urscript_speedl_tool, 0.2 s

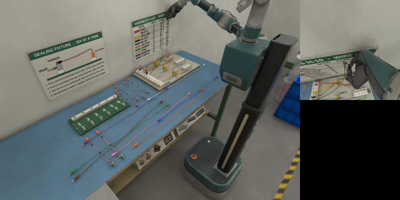R 126 450 1464, -49 81 -32, -28 20 94, 0, tips 18 35 106, 19 56 108, 7 45 62, -10 43 55, -23 42 51. Base. Camera 1608, -1 65 76, 100 1 0

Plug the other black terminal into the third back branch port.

speedl(in_tool([-0.170, 0.093, 0.039, -0.10, 0.09, 0.05]), a=5)
rq_move(255)
set_thumb([-0.002, 0.007, -0.001])
set_index([0.000, 0.000, 0.000])
set_middle([0.000, 0.000, 0.000])
set_ring([0.001, 0.000, 0.006])
set_little([0.000, 0.000, 0.000])
set_base([0.000, 0.000, 0.00])
